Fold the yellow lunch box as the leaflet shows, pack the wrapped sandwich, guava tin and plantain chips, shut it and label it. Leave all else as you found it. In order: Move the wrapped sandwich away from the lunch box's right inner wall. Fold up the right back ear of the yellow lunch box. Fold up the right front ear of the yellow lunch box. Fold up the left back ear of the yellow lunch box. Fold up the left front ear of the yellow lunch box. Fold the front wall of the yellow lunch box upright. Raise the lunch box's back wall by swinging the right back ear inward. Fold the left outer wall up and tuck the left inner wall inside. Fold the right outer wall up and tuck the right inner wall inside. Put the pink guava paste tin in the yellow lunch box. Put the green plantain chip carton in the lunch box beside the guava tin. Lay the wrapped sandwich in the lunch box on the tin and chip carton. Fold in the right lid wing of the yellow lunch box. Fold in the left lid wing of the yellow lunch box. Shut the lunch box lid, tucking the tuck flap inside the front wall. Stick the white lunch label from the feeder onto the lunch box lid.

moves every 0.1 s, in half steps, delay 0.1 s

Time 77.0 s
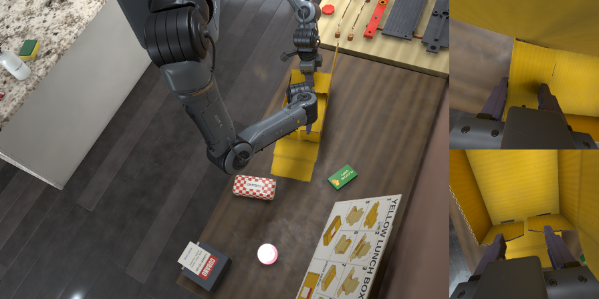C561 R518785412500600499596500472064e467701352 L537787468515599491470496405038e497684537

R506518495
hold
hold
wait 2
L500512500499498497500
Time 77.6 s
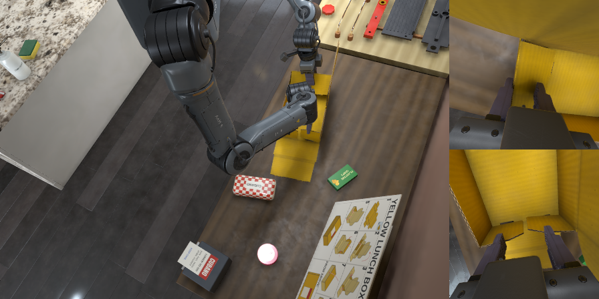C561 R518785412501600500596499471064e467701351 L537787468515598491470496405036e497684537

L499526502497496495500
L503532503499498491500
L508532500500500487500
L511530499501500484500
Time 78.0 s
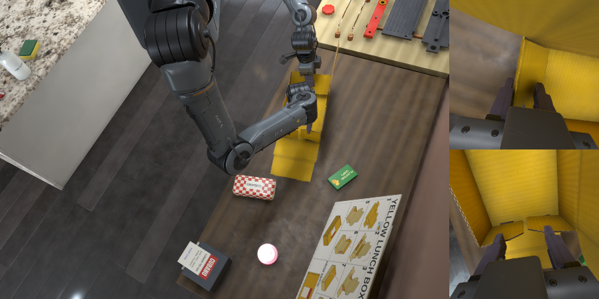C561 R518785412501600500596499471064e467701351 L537792468520598491471497404036e495686536

L515526500502498480500
L519520506503498476500e500502492
L523518514505500472500
L522516517509500480500
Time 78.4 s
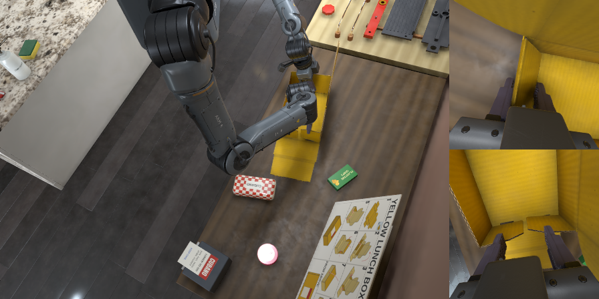C561 R518785412501600500596499471064e467700351 L540798468537592492472503404036e494687535

L513516519509500490500
L508518513
L504520508
L504520508
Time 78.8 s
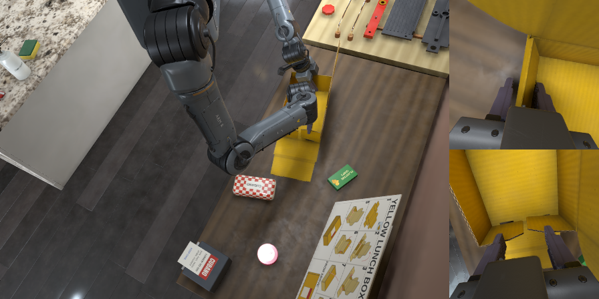C561 R518785412501600500596499471064e467700351 L541800469541591495472508404036e494688533

hold
L506510508
L506500508499500496464
L508498509
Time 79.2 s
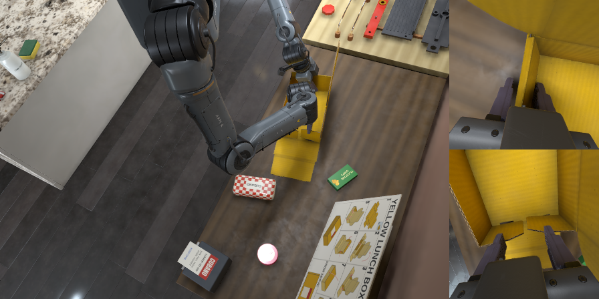C561 R518785412501600500596499471064e467701351 L541800469540592497472509404036e494688533

hold
hold
L506502508501500498500
hold
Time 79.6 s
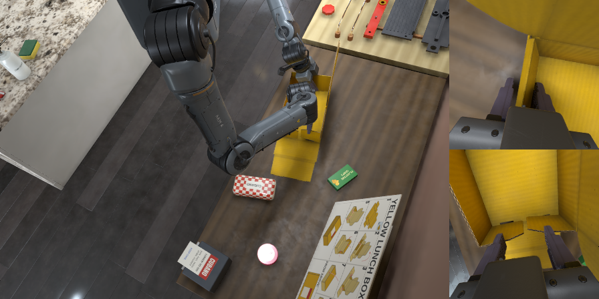C561 R518785412501600500596499471064e467700351 L541800469541591496472509404025e494687533

L503502503
hold
hold
hold
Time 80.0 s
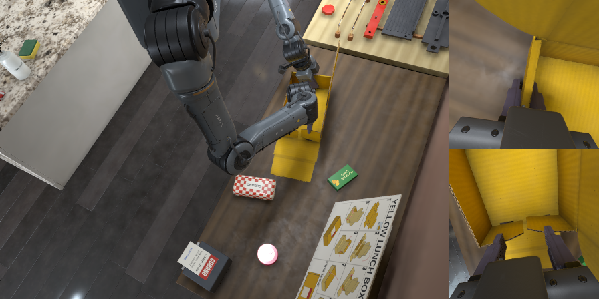C561 R518785412501600500596499471064e467700351 L541800470540591494471506404014e494687534

L503508503508498496506
L503516505
L503520505
L502526507
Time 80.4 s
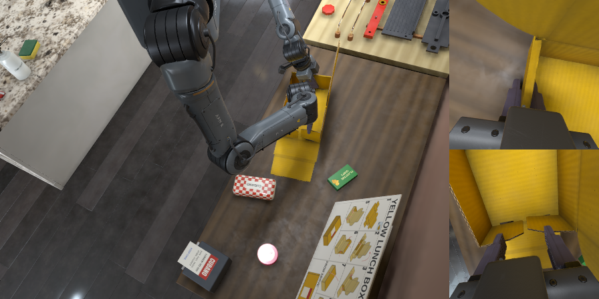C561 R518785412501600500596499471064e467700351 L541800470540591494472506404015e494687534

L503528505
L503530505507500498510
L503528505507500498505
L503522503504498495500
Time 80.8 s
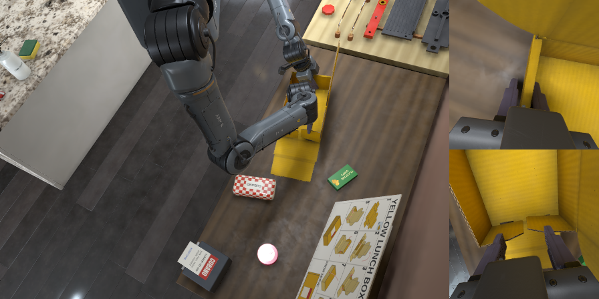C561 R518785412501600500596499471064e467700351 L541801471539592496471508405026e494688533

hold
hold
L504520501
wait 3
L504504501
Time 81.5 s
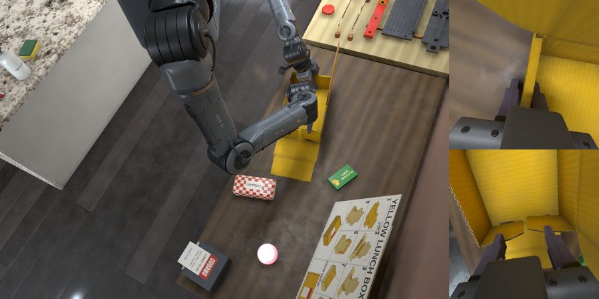C561 R518785412501600500596499471064e467700351 L541801471539592496471508405021e494688533

L503492499502498494479
L503492499e506496502
hold
hold
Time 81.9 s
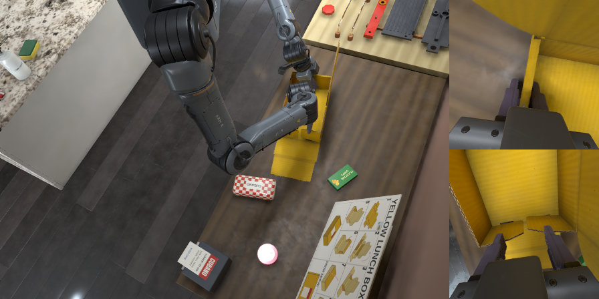C561 R518785412501600500596499471064e467701351 L542800471541591497472509404017e495687534

hold
L502502501
hold
hold
